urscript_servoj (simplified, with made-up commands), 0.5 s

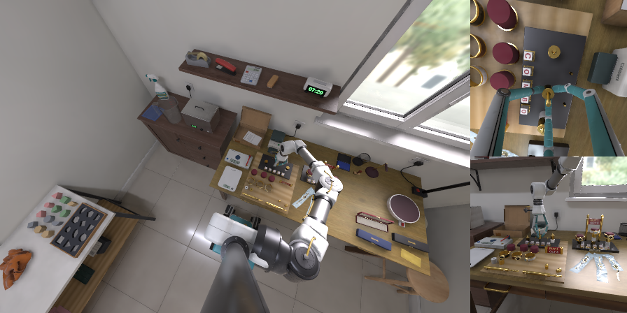R joints 71 22 -101 55 -96 65 -123, 615 -108 69, 1 0 -100, 93 -37 1, 19, tips 0 -16 199, 13 7 199, -14 7 199. Torso joints 504. Base. Camera 35 16 1257, 39 17 -91, 38 -92 0
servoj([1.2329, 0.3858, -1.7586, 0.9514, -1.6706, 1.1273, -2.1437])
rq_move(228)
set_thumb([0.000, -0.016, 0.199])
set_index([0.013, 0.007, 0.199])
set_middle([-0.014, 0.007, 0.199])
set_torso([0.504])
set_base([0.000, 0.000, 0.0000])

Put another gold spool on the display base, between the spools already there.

servoj([1.1983, 0.3629, -1.7597, 0.8975, -1.6758, 1.0944, -2.1670])
rq_move(250)
set_thumb([0.000, 0.003, 0.192])
set_index([-0.012, -0.010, 0.187])
set_middle([0.011, -0.010, 0.187])
